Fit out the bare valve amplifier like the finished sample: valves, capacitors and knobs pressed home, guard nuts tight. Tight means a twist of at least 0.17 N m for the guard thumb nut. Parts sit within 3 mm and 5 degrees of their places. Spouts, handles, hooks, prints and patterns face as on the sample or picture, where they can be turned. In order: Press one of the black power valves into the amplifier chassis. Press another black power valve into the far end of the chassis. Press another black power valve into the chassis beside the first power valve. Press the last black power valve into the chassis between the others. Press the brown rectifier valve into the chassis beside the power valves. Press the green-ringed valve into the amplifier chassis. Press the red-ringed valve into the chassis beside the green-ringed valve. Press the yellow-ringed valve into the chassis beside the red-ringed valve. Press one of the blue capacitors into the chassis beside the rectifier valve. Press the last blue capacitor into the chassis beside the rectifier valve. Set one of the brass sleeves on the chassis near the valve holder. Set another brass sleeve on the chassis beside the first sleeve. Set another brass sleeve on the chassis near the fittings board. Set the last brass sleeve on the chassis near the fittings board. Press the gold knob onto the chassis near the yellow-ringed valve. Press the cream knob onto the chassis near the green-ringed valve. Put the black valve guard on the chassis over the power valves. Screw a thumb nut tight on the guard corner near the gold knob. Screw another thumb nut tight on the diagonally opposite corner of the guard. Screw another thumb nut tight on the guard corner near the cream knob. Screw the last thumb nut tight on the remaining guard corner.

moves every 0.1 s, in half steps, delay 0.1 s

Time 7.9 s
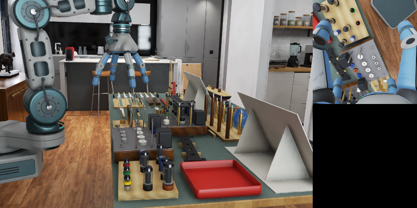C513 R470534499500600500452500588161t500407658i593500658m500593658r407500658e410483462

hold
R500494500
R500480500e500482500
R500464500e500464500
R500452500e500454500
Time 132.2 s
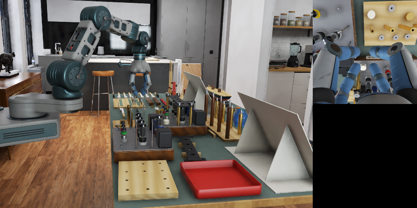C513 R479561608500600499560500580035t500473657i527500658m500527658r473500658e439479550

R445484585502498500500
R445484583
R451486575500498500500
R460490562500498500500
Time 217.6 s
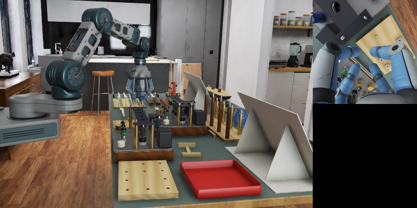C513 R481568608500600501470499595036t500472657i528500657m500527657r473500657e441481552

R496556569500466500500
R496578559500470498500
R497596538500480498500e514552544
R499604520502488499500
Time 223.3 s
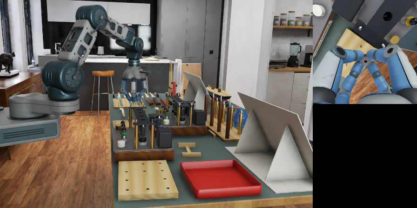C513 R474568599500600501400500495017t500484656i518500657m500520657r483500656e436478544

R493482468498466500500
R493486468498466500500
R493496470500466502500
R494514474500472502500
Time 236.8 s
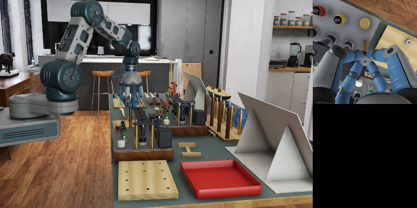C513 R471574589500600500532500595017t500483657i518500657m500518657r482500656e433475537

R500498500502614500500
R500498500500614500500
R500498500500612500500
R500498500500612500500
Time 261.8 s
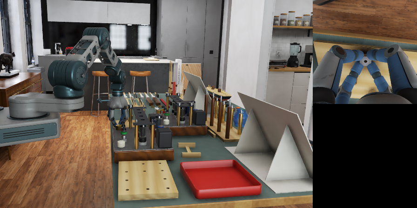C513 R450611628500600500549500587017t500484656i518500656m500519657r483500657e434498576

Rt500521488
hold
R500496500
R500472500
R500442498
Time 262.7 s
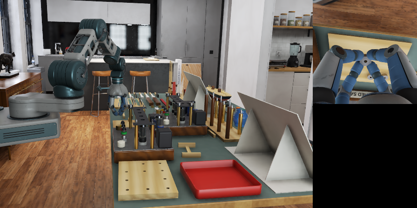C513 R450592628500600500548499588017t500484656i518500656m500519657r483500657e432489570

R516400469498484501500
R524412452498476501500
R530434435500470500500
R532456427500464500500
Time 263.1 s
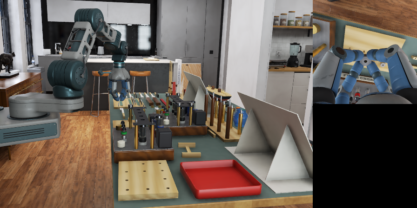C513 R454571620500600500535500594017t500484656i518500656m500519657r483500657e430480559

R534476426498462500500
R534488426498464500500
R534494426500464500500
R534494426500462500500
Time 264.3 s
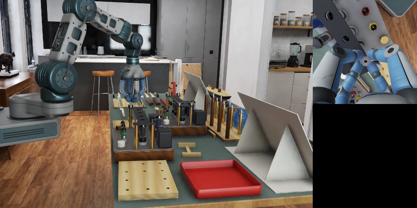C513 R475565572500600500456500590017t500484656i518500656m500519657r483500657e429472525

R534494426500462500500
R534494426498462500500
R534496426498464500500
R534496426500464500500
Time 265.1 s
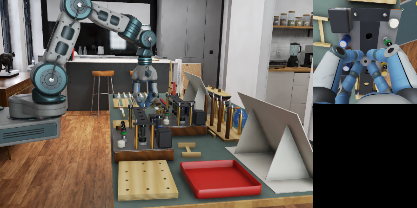C513 R490563541500600500415500553017t500484656i518500656m500519657r483500657e430472511

R534506426500464500500
R531514429500464498500
R525526446499472498500
R517530465499482498500
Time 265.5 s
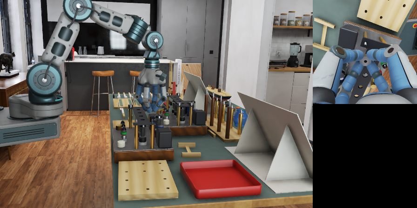C513 R497565525500600501405500530017t500484656i518500656m500519656r483500657e432473505

R508522485e508512494
R501508496500498500500
R498500500
hold
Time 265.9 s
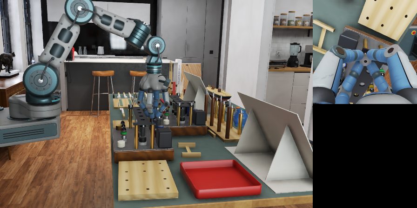C513 R498569522500600500403500525017t500484656i518500656m500519656r483500657e434475504

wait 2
R500502502
R499506504
R500508502
R500508500
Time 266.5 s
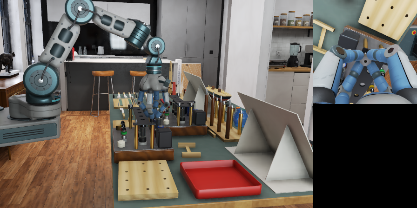C513 R498570523500600500403500525017t500484656i518500656m500519656r483500657e435475504

R500510500
R500510500
R500510500
R500510500
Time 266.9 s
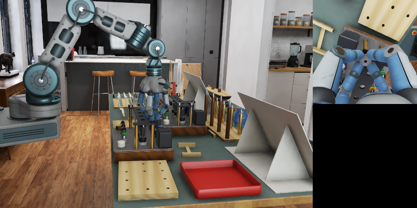C513 R498572523500600500403500525017t500484656i518500656m500519656r483500657e435476504

R500510500
R500510500
hold
hold
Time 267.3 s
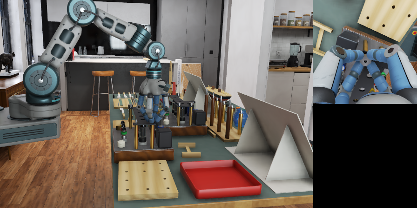C513 R498574522500600500403500525017t500483656i518500656m500519656r483500656e436476504

Rt500519489i469501479r532501478
Ri469501479r532501478
R500500500500506500500i469501479r532501478
R500500500500542500500i469501479r532501478
R500500500500582500500i469501479r532501478
R500500500500604500500i469501479r532501478
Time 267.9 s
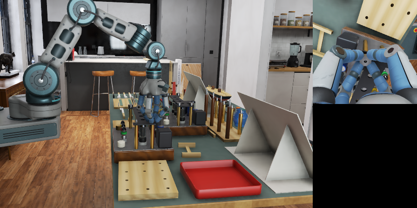C513 R498574522500600500407500536017t500483656i518500656m500519656r483500656e436476504

R500500500500608500500i469501479r532501478
R500500500500608500500i469501479r532501478
R498500500500606500500i469501479r532501478
R498500500500606500500i469501479r532501478e500500500
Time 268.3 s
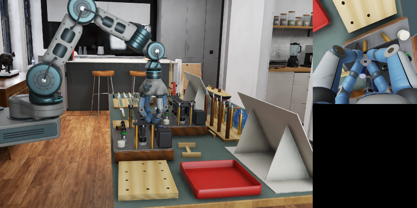C513 R498574522500600500458500591017t500483656i518500656m500519656r483500656e436475505

R498500500500608500500i469501479r532501478
R498500500500608500500i469501479r532501478
R498500501500606502500i469501479r532501478
R498500501500606502500i469501479r532501478
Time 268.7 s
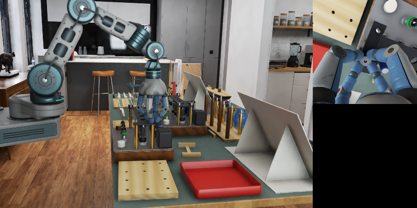C513 R498574522501600500535500594017t500483656i518500656m500519656r483500657e436474506

R498500501500608500500i469501479r532501478
R498500501500608500500i469501479r532501478
R499500504502606500500i469501479r532501478e502500500
R499500504502606500500i469501479r532501478
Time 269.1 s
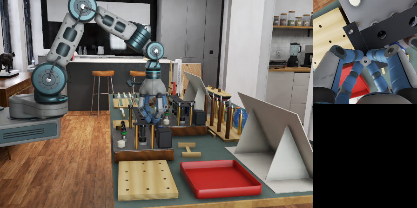C513 R498574522500600499591500541017t500483656i518500656m500519656r483500657e437473507

R499500504500606500500i469501480r532501478
R499500504500608500500
R499500504500608500500
R501500504500606500500
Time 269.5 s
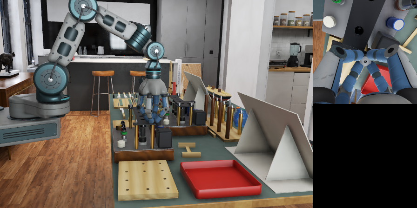C513 R498574522500600499594500465017t500483656i518500656m500519656r483500657e437473508

R501500504500606500500e501500502
R501500502500606500500
R501500502502606499500
R501500502500608498500
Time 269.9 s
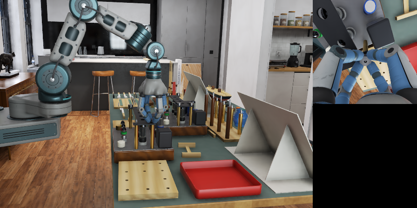C513 R498574523499600500542500409017t500483656i518500656m500519656r483500657e437473509

R501500502500608500500
R503500503500608500500
R501500502500606500500
R502500500500606498500
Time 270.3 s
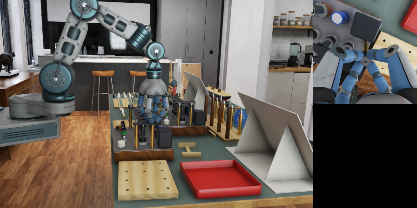C513 R498574523499600500465500406017t500483656i518500656m500519656r483500657e437472512

R502500500500600500500e499498504
R502500500500564500500
R502500500500524500500
hold
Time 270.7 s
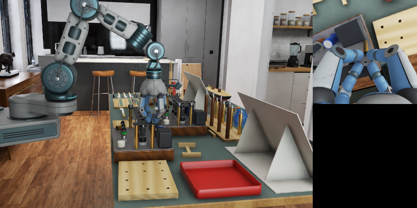C513 R498574523499600500415500447017t500483656i518500656m500519656r483500657e438471513

hold
Rt500515493i476501486m500474484r525501485
Rt500505498i491500496m500491496r509500496
Rt500499500i501500500m500501500r499500500
Rt500497500i503500500m500503500r497500500
Rt500495500i505500500m500504500r495500500
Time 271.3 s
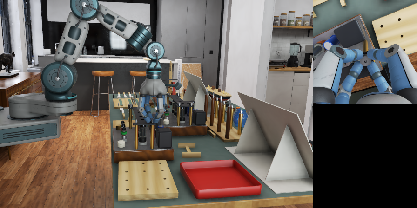C513 R498574523500600500414500449021t500482657i520500657m500521657r481500657e438471513

Rt500493500i506500500m500506500r493500500
Rm500506500
Rm500502500
R500500500500494500500i501500501
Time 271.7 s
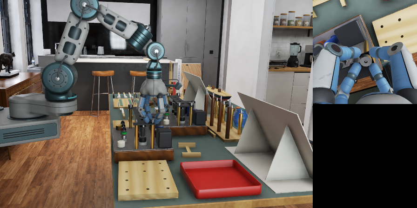C513 R498574523500600500414500449034t500475657i526500657m500527657r474500657e438471513

R500498500500456500500t500499501m500499501
R500496500500414500500
R498498500500394500500
R498500500500390500500
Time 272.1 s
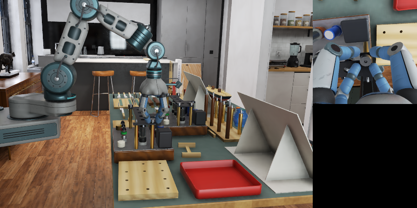C513 R498574523500600500442500418034t500474658i527500658m500526658r474500657e438471512

R500500500500390500500
R500498500500390500500
R500500500500390500500e499506485
R500500500500390500500
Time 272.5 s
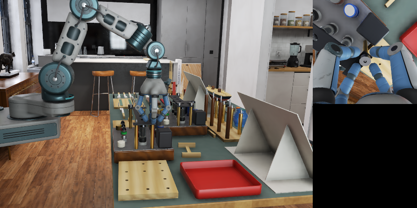C513 R498574523500600500519500402034t500473658i527500658m500526658r474500657e437472511

R500500498500390500500
R500500500500390500500
R500500500500390500500
R500498500500390500500
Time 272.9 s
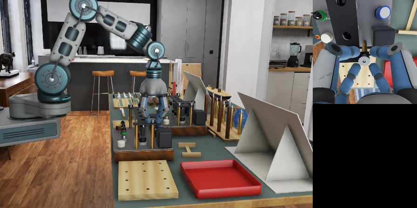C513 R498574523500600499584500446034t500473658i527500658m500526658r474500657e437473509

R500500500500390500500
R500500500500390502500
R500500500500390502500
R500500500500390500500e496508489
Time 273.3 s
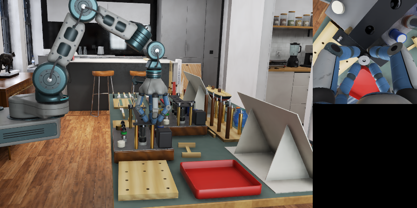C513 R498574523500600499597500524034t500473658i527500658m500526658r474500657e437473508

R500500500500390500500
R498498500500390500500
R500500502500390500500
R500500502500390500500
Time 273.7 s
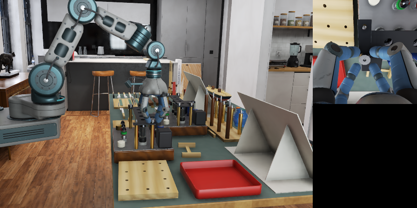C513 R498573523500600500550500587034t500473658i527500658m500526658r474500657e436475506

R499500498500390500500
R500500498500390500500
R500500500500390500500
R500498502500390500500
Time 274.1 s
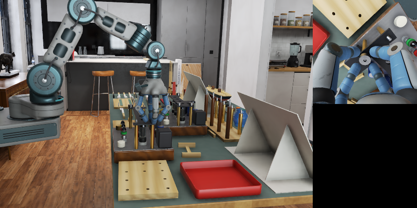C513 R498574523500600500472500596034t500473658i527500658m500526658r474500657e436475505

R498498500500390500500
R500500500500390498500
R500502500500388498500e498508493
R500502500500396500500
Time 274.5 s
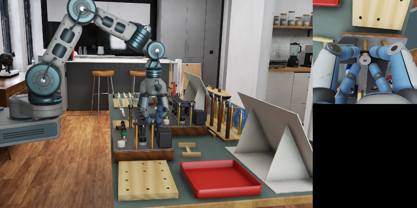C513 R498573523500600501411500546034t500473658i527500658m500526658r474500657e436475505

R500500500500436500500
R502500500500476500500
R500500500
hold
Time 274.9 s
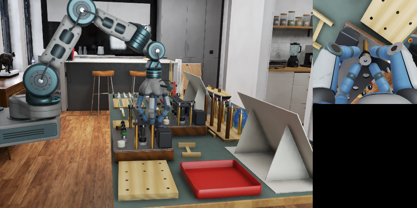C513 R498574523500600500400500508034t500473658i527500658m500526658r474500657e436477504

Rt500506500i495500500m500494500r504500501
hold
Rt500506500i494500500m500494500r505500500
Rt500506500i494500500m500494500r506500500
Rt500506500i494500500m500494500r506500500
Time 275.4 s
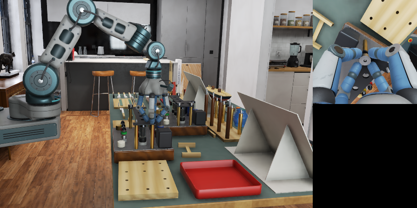C513 R498574522500600500400500508023t500479658i522500658m500521658r477500658e436477504

Rt500501499i499500499m500499499r506500499
Rt500506497i493500497m500492496r507500497
Rt500515492i479500489m500478488r519500489
Rt500520490i472500484m500472484r525500485
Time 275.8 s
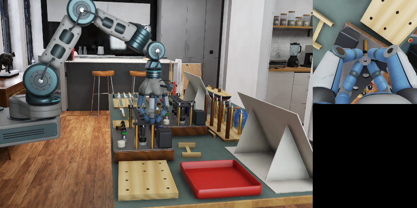C513 R498574523500600500400500508019t500481658i520500658m500519658r482500658e436477504

Ri474500485
hold
hold
R500498502500544500500
R500498502500590500500
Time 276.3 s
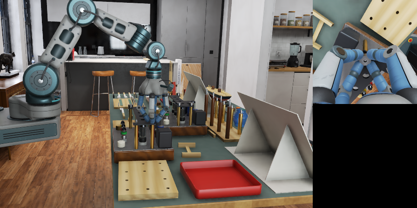C513 R498574522500600500400500508017t500483658i519500658m500518658r482500657e436477504

R500498502500608500500t500519489i473500483m500472483r525500484
R500500502500610500500t500521488i470500481m500469480r528500482
R500500502500610500500t500523486i467500478m500466477r531500479e498500500
R500498502500610500500t500524486i465500477m500464476r533500478
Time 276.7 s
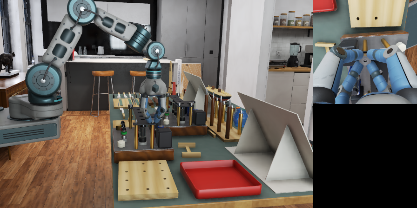C513 R498574522500600500430500572017t500483657i518500657m500518658r483500657e436476505

R500498502500610500500
R500498502500612500500
R500498502500610500500
R500498502500610500500
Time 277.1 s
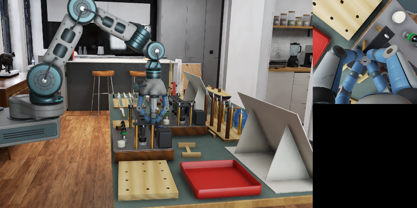C513 R498574522500600500504500600017t500483657i518500657m500518658r483500657e436475505

R500498502500610500500
R500498502500610500500
R500498502500610500500e502500500
R501498502500610500500
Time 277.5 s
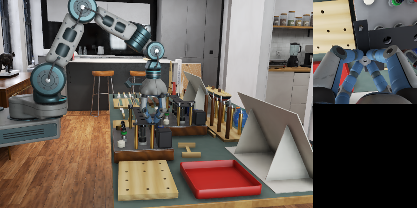C513 R498574522500600499575500566017t500483657i518500657m500518658r483500657e436474507

R501498502500610500500
R501498502500610500500
R501498502500610498500
R501498502500610498500
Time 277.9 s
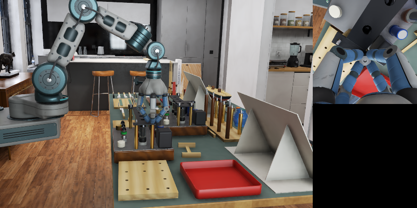C513 R498574522499600499600501492017t500483657i518500657m500518658r483500657e437474508

R501498502500612500500
R501498502502612500500e501498502
R501498502500610500500
R501498502500610498500
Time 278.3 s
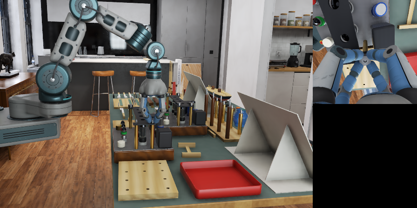C513 R498574522499600500562500422017t500483657i518500657m500518658r483500657e437473509

R501498502500610500500
R502498500500610500500
R502498500500610500500e499498504
R500498500500610498500
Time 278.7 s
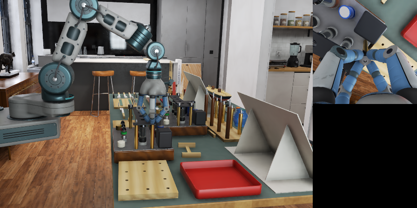C513 R498574523499600500487500401017t500483657i518500657m500518658r483500657e437472511

R500498500500610498500
R500498500500604500500
R500498500500566500500
R500498502500524500500
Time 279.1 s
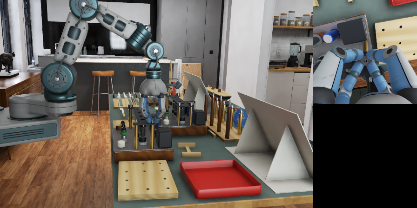C513 R498574523500600500420500440017t500483657i518500657m500518658r483500657e437471513

R500498502500504500500
Rt500519490i472500483m501471483r526500484
Ri471500482m501471482r527500483
Rt500516492i476500486m501476486r522500487
Rt500505497i492500496m500491496r508500496
Rt500499500i501500500m500501500r499500500
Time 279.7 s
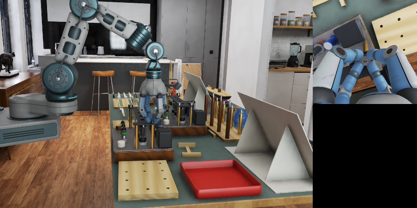C513 R498574523500600500414500449018t500482658i519500658m500519658r482500657e437471513

Rt500497500i503500500m500503500r497500500
R500500500t500496500i504500500m500505500r495500500
Rt500492499i507500499m500507499r492500499
Rt500494500r494500500
Ri503500500m500503500
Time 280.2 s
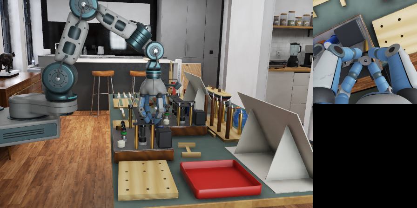C513 R498574523500600500414500449028t500477657i524500658m500524658r477500657e437471513

R500500500500492500500
R500498500500456500500
R500498500500414500500
R500498498500394500500e500504484
